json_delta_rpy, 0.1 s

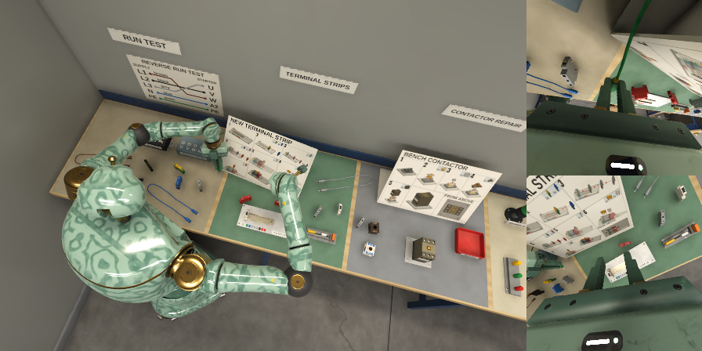R 490 -293 313, 36 13 -93, 3 -99 -13, 34. L 479 42 98, -28 -35 -89, 58 -80 14, 12. Base. Camera 44 -457 1415, 36 21 -91, 58 -82 4

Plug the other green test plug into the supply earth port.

{"left": {"position": {"x": 5.5, "y": 13.4, "z": 14.6}, "rotation": {"roll": -1.8, "pitch": -6.8, "yaw": -3.2}, "grip": 0.00}}
